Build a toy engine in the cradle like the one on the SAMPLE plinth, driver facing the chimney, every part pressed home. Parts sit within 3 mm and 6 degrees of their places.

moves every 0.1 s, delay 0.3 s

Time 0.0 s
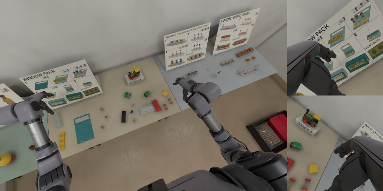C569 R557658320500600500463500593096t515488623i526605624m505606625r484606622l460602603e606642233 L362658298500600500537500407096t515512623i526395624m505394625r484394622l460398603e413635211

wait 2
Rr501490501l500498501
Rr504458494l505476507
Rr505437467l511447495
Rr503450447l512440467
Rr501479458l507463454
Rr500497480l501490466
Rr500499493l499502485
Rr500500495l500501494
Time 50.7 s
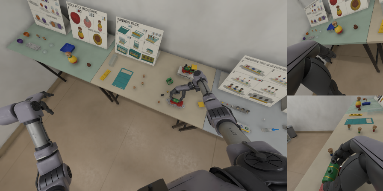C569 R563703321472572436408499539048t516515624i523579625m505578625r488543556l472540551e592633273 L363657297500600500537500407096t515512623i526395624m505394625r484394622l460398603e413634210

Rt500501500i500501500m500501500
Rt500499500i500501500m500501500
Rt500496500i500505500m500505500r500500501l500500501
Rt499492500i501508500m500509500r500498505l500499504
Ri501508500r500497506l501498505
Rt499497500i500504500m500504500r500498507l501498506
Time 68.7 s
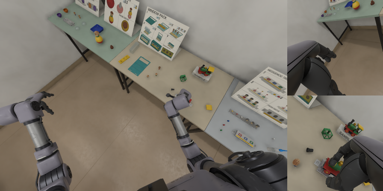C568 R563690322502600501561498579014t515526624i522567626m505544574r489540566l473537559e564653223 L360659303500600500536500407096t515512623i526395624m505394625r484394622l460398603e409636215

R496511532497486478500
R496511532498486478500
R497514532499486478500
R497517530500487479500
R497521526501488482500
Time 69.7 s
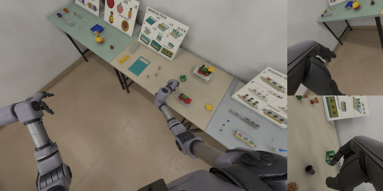C568 R562705351565576507514479597014t515526624i522567626m505544574r489540566l473537559e552651250 L360659303500600500536500407096t515512623i526395624m505394625r484394622l460398603e409636215

hold
R500508499500501501500
R500517499
R500518500
R500515500
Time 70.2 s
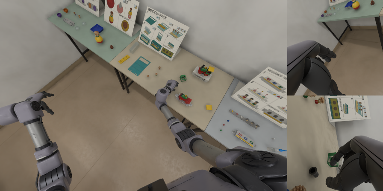C568 R562708353567574509512478597014t515526624i522567626m505544574r489540566l473537559e552651252 L360659303500600500536500407096t515512623i526395624m505394625r484394622l460398603e409636215

R499513500
R499510500
hold
hold
R501502499
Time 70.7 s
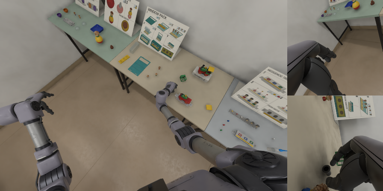C568 R562716352566574509513478597014t515526624i522567626m505544574r489540566l473537559e551650256 L360659303500600500536500407096t515512623i526395624m505394625r484394622l460398603e409636215

Rt502500500
Rt502501500i500497499
Rt502505500i500494499
Ri500495500
Ri500497500
Rt501504500i499496500
Ri499496500
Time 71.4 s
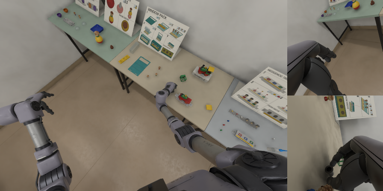C568 R562717353566574508513478597010t514528624i522563625m505544574r489540566l473537559e551649256 L360659303500600500536500407096t515512623i526395624m505394625r484394622l460398603e409636215

Rt501504500i500496500
Rt501504500i499496500
Rt501504500
Rt502502499i500497498
Rt502506498i500492497m500500498r500500498l500500498
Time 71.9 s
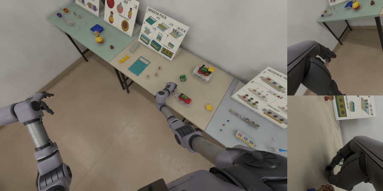C568 R562717352566574509513478597002t514533624i521558626m505544574r489540566l473537559e551649256 L360659303500600500536500407096t515512623i526395624m505394625r484394622l460398603e409636215

Ri500493497m500500497r500500497
Rt501503499i500497499m500500497r500500497l500500497
Ri500497499m500500497r500500497
Rm500500497r500500497l500501498
Rm500500497r500501498
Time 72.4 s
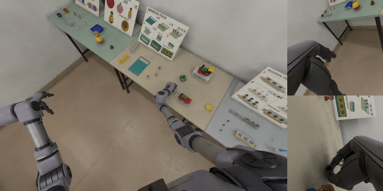C568 R562717352566574509513478597001t514534624i521556625m505544572r489540564l473537558e551649256 L360659303500600500536500407096t515512623i526395624m505394625r484394622l460398603e409636215

hold
hold
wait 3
R500498500
R500495500
R500491500
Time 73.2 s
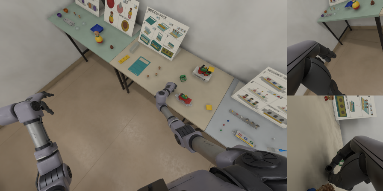C568 R562717352566574509513478597001t514534624i521557625m505544568r488541561l473538555e551649256 L360659303500600500536500407096t515512623i526395624m505394625r484394622l460398603e409636215

R500485500501501501500
R503470498501504507500
R507458494500507514500t501504499i500496498l500500499
R511461491500509519500r500500499
R512472490500511523500t501505499i500495499m500500499
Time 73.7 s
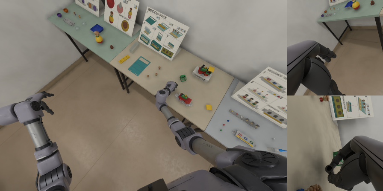C568 R562712352565576508514477596001t514534624i521557625m505544568r488541561l473538555e551650254 L360659303500600500536500407096t515512623i526395624m505394625r484394622l460398603e409636215

R512479489502512525500t501506499i500494499r500500498l500501499
R512484488503512525500t501507498i500493498m500501498r500501498l500501498
R512489487504512525500t501508498i499492497m500500497r500501498
R513491487505512525500i499491496m500500497r500501498l500501498
R513493487507512524500t501507498i499493497m500501498r500501498
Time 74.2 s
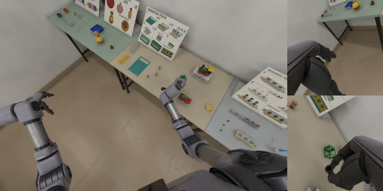C568 R567696347530595502539486591001t514535624i521556625m505544567r488541559l473539554e560653245 L360659303500600500536500407096t515512623i526395624m505394625r484394622l460398603e409636215

R513495487508512524500t502504499i500497499r500500499
R512498486509512524500t502503499i500499500m500500502r500499501l500499501
R512499486510512524500t502504499i500498499m500499503r500499502l500499502
R512501486512512523500t501503499r500499503
R511504486513512522500m500500502
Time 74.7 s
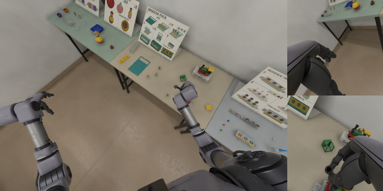C568 R571692340485598513562499578001t514534624i521556625m505545563r488543556l472540552e580651236 L360659303500600500536500407096t515512623i526395624m505394625r484394622l460398603e409636215

R510507486513511520500i500496499m500500501l500500501
R508508489511509516500i500497499
R505507493507505510500i500496499
R502505497503502505500i500497499
hold
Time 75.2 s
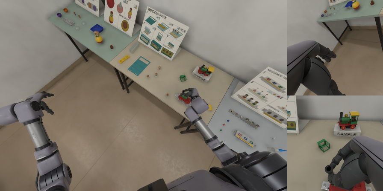C568 R576693334455580540576510565001t514534624i521556625m505544567r488541560l473539554e600643221 L360659303500600500536500407096t515512623i526395624m505394625r484394622l460398603e409636215

R500501500m500500501
hold
hold
R501504501
R502508502501501500500
R501506501
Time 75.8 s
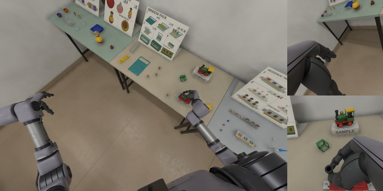C568 R577695332451575545577513563001t514534624i521556625m505544568r488541560l473539554e602642217 L360659303500600500536500407096t515512623i526395624m505394625r484394622l460398603e409636215

R500502500500500500500
hold
hold
hold
R501501500
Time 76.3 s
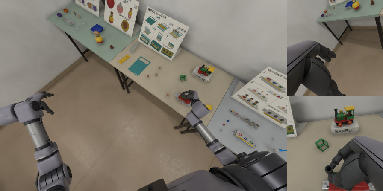C568 R577697333451574545577513562001t514534624i521556625m505544568r488541560l473539554e601642218 L360659303500600500536500407096t515512623i526395624m505394625r484394622l460398603e409636215

R501503501
R500504500
hold
hold
hold
R500502501
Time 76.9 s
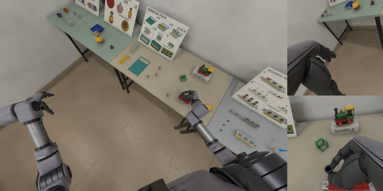C568 R577698333451574545577513562001t514534624i521556625m505544568r488541560l473539554e600643218 L360659303500600500536500407096t515512623i526395624m505394625r484394622l460398603e409636215

R500504500
R500503500
hold
hold
Rt500502500i500499500
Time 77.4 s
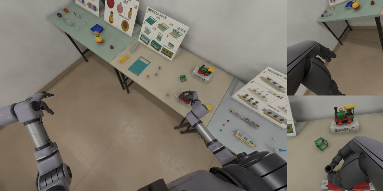C568 R577699333451575545577513562001t514534624i521556625m505544568r488541560l473539554e600643218 L360659303500600500536500407096t515512623i526395624m505394625r484394622l460398603e409636215

Rt499500500i500500501
Rt500499500i500501500
hold
Rt500499500i500501499
Rt500499500i500502500
Rt500495500i500506500
Rt501493500i501508500m500500503r500499503l500499503
Ri501507500m500499505r500499505l500499504
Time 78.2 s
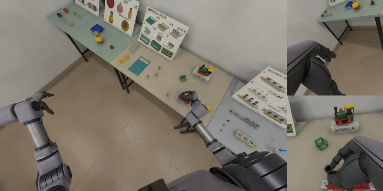C568 R577700333451575545577513562003t514532624i521557625m505544568r488541560l473539554e600643218 L360659303500600500536500407096t515512623i526395624m505394625r484394622l460398603e409636215

Rt501497500r500499505l500499504
Rm500500503
hold
R499498500498500496500i500501500r500500501l500500501
R498494501495500490500m500500501
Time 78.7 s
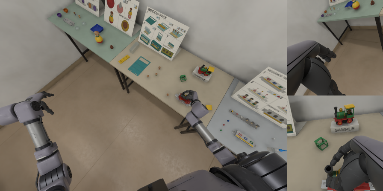C568 R577700333451575545577513562014t515526624i522566625m505543572r489540564l473538558e600643218 L360659303500600500536500407096t515512623i526395624m505394625r484394622l460398603e409636215

R497491502493501485500
R497491502492501484500
R497492501492501484500
R498491501492501484500
R497491501492501484500
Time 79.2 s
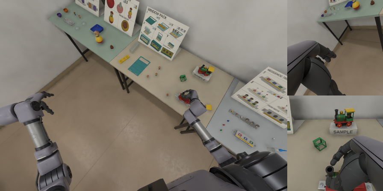C568 R577698333462583541579506561015t515525624i522567625m505544574r489540566l473538559e596645219 L360659303500600500536500407096t515512623i526395624m505394625r484394622l460398603e409636215

R495492500492501484500
R493494498493501484500
R491497496493501484500
R490500494492500484500
R489501494492501484500
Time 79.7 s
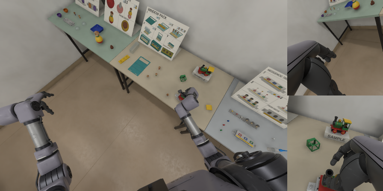C568 R577693333489595528580492560015t515525624i522567625m505544574r489540566l473538559e582651225 L360659303500600500536500407096t515512623i526395624m505394625r484394622l460398603e409636215

R491501495494501488500
R494502497497500494500
R498504497
R500506498
R500506499499500501500
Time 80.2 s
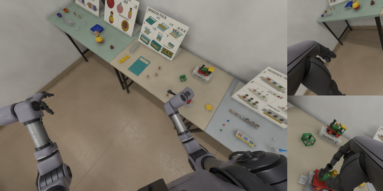C568 R572693330516598514576478561015t515525624i522567625m505544574r489540566l473538559e565653228 L360659303500600500536500407096t515512623i526395624m505394625r484394622l460398603e409636215

R501506499
R501507499499501500500i500500501
R500508497
R500510496498500501500
R500513496
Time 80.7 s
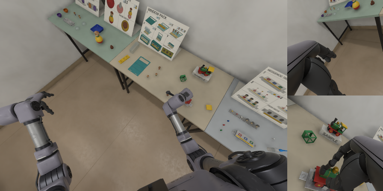C568 R572695329517598513576478562015t515525624i522567625m505544574r489540566l473538559e564653227 L360659303500600500536500407096t515512623i526395624m505394625r484394622l460398603e409636215

R501513496497501501500
hold
R500513494i500501501
hold
hold
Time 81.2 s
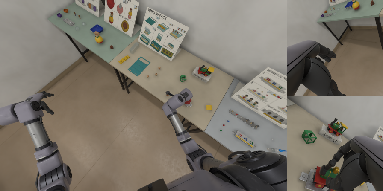C568 R572696329518597513576477561015t515525624i522567625m505544574r489540566l473538559e564653227 L360659303500600500536500407096t515512623i526395624m505394625r484394622l460398603e409636215

hold
R501504497498499501500t500497500i500505501
R500495498500499501500
R500488500i501506501
R499485502500498500500
R493491505497489499500i500501500
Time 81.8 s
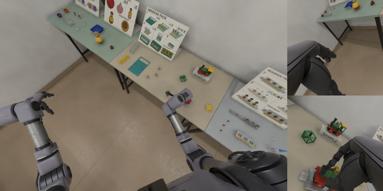C568 R572696329518597513576477561016t515525624i522568625m505544574r489540566l473538559e564653227 L360659303500600500536500407096t515512623i526395624m505394625r484394622l460398603e409636215

R486498506495480499500i500498499
R482502507494475498500
R481502508495474497500
R482503508495474497500
R482505508495473497500
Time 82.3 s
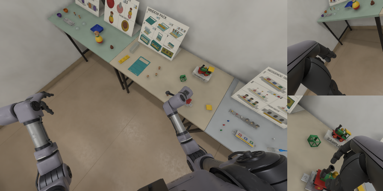C568 R569691330517598513565479573020t515522624i523572626m505544574r489540566l473538559e564653227 L360659303500600500536500407096t515512623i526395624m505394625r484394622l460398603e409636215

R482506508496474497500
R482507508497475496500
R481511508497474495500
R481514507497474495500
R484520506498478496500
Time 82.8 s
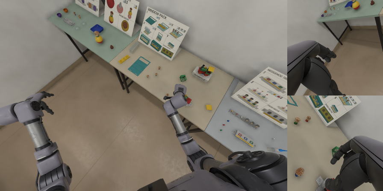C568 R559693335517598511521485597020t515522624i523571625m505544574r489540566l473538559e564653226 L360659303500600500536500407096t515512623i526395624m505394625r484394622l460398603e409636215

R488523505499483497500
R494518503499490499500
R498510501
hold
R500501499500500500500
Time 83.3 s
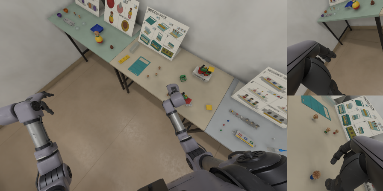C568 R550702339520597515478490597020t515522624i523571625m505544574r489540566l473538559e563653229 L360659303500600500536500407096t515512623i526395624m505394625r484394622l460398603e409636215

R500500500
hold
hold
hold
R499509499500499500500
R499517498
